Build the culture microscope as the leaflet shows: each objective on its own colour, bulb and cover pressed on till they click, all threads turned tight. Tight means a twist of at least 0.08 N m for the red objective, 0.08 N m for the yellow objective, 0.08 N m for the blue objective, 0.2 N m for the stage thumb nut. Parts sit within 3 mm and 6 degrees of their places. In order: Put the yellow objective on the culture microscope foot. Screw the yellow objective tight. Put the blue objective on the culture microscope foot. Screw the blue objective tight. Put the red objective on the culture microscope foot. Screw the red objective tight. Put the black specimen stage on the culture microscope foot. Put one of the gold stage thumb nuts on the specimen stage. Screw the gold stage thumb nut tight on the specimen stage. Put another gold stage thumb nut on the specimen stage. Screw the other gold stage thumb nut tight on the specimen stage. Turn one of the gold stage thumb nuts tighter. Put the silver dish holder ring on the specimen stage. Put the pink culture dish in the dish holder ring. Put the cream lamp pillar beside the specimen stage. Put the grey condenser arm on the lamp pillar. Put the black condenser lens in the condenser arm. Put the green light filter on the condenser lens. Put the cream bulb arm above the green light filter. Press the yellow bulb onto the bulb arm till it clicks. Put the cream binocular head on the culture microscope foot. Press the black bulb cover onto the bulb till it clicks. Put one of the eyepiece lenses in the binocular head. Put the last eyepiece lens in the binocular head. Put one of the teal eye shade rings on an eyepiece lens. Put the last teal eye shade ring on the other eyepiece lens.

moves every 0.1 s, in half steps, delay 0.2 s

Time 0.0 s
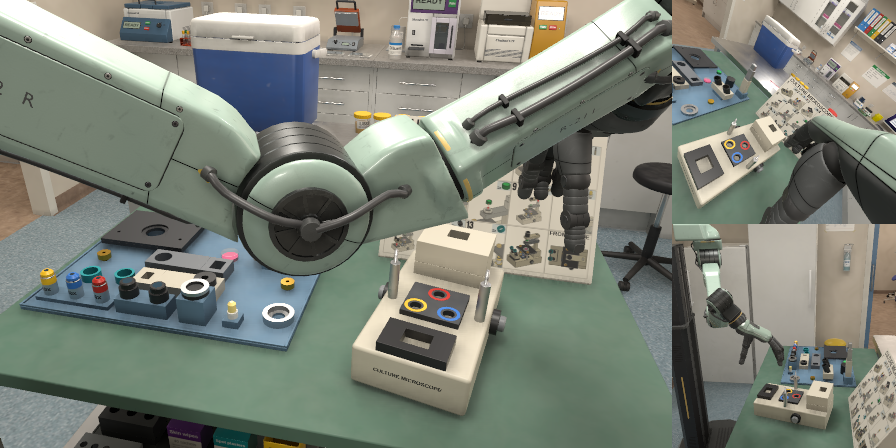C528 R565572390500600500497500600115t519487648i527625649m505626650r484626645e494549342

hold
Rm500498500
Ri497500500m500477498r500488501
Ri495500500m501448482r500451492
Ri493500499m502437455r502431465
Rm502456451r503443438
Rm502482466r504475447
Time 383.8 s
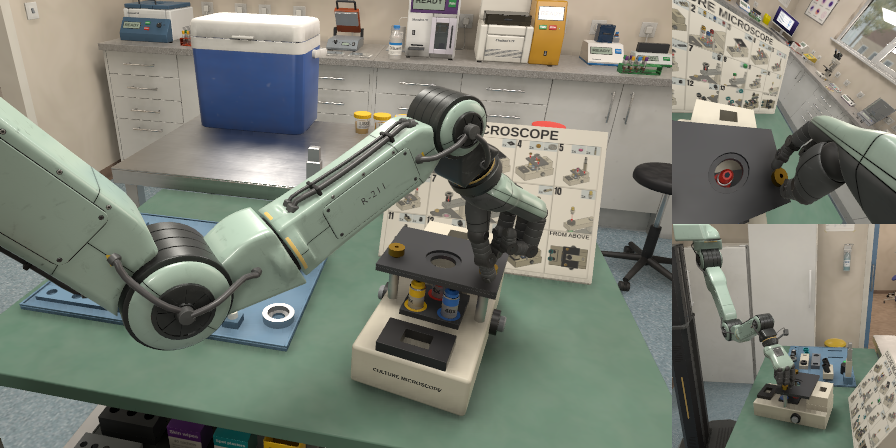C528 R558604412501600501589498546000t505542648i533569650m508554584r486550575e462578354

Rt512504499i493496498
Rt512505499i494495498
Rt511506498i495494498
hold
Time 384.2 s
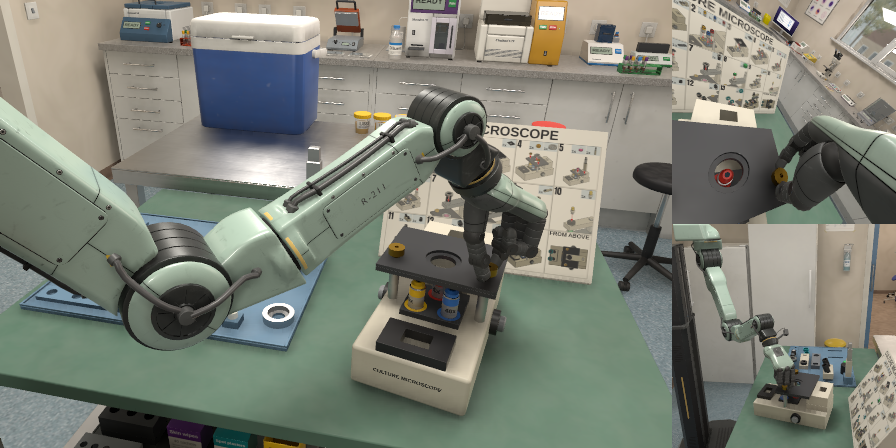C528 R558604412501600501589498546007t512537649i526574650m508554584r486550575e462578354

Rt503499499i498502499
Rt501496500i499504500
Rt499497500i501504500
Rt493499500i506501500
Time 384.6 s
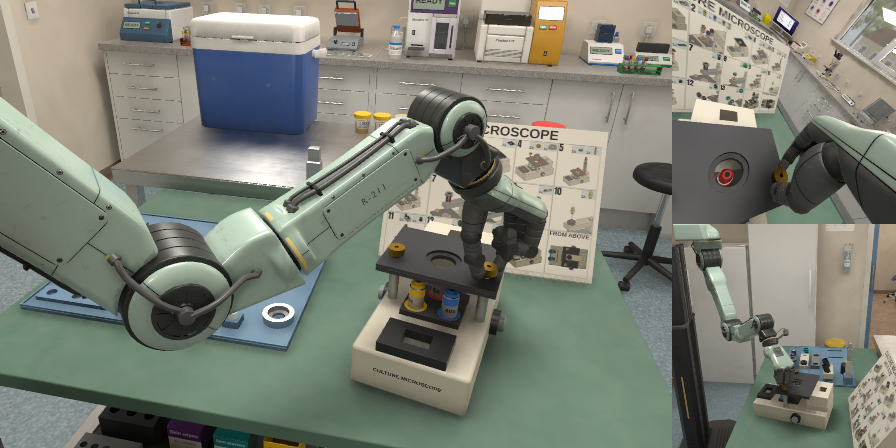C528 R558604412501600501589498546011t518535648i521576650m508554584r486550575e462578354

Rt487503500i512497500
Rt485507500i514493500
Rt490509500i510492500
Rt498509499i503492499
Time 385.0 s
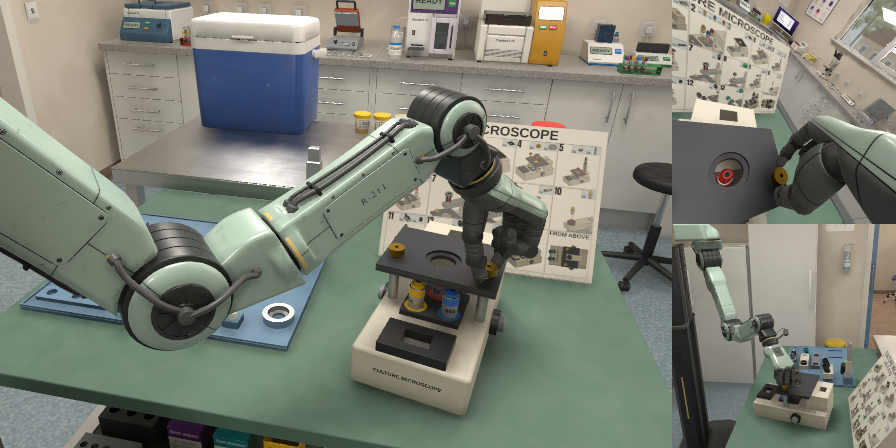C528 R558604412501600501589498545012t508534649i531576650m508554584r486550575e462578354

Rt504509499i497492498
Rt507508499i494492498
Rt507504500i495495499
Rt507504500
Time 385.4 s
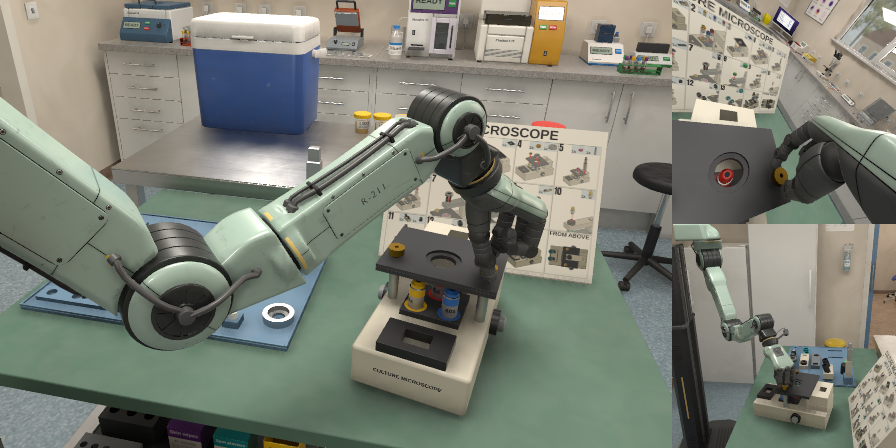C528 R558604412501600501589498545000t504544648i536568650m508554584r486550575e462578354

Rt508503499i496496498
Rt509503499i495496498
Rt511503499i494497498
Rt512504499i494496498
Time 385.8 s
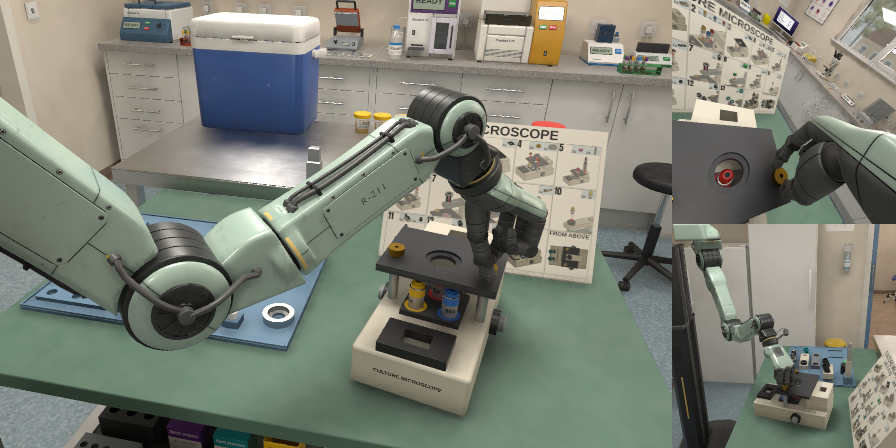C528 R558604412501600501589498546001t505542648i533570650m508554584r486550575e462578354

Rt512505499i494495498
Rt511506498i495494498
Ri496493498
Rt504500499i497501499
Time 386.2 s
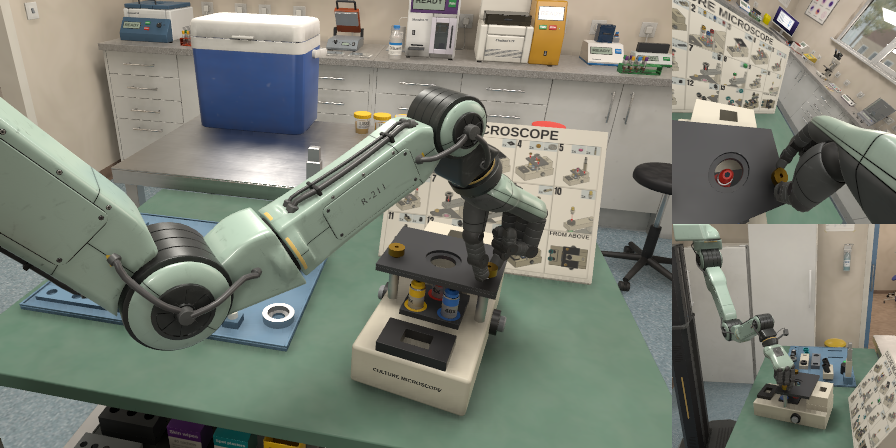C528 R558604412501600501589498546008t514537649i525574651m508554584r486550575e462578354

Rt502497500i499504500
Rt501496500i500504500
Rt496498500i504502500
Rt490501500i510499500
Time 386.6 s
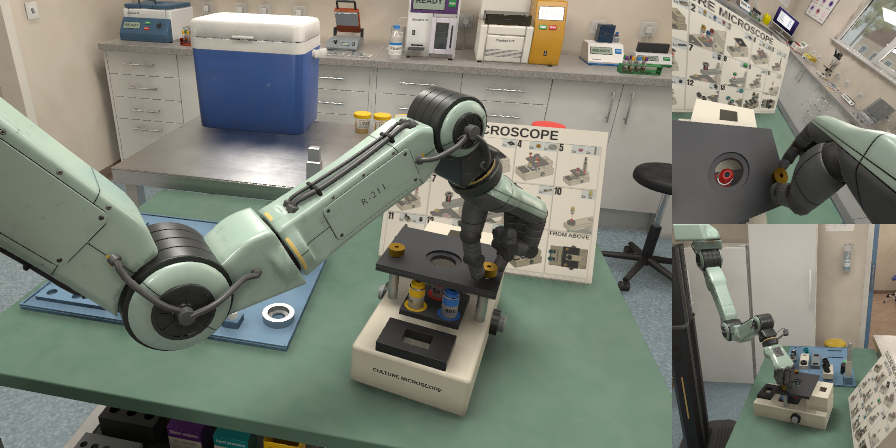C528 R558604412501600501589498546012t519534648i521577650m508554584r486550575e462578354

Rt485506500i514494500
Rt487509500i512492500
Rt494509499i506492499
Rt502509499i499492498
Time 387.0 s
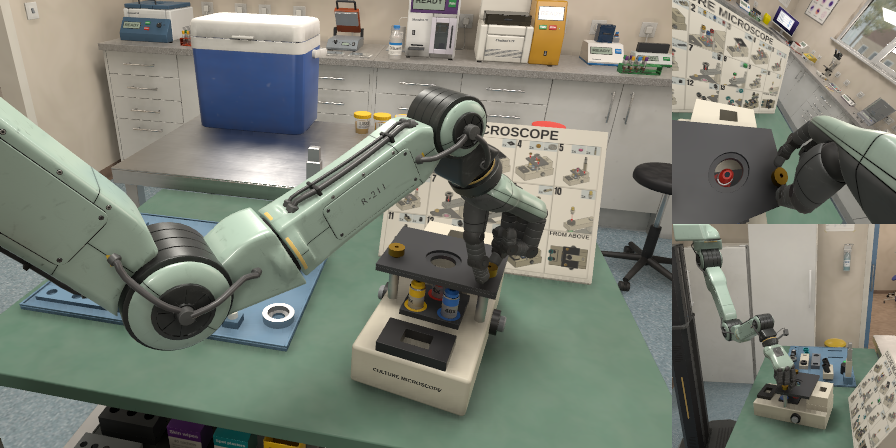C528 R558604412501600501589498545009t506536649i534575651m508554584r486550575e462578354

Rt506508499i495492498
Rt508505500i495494499
Ri496495499
Rt508503500i496496498
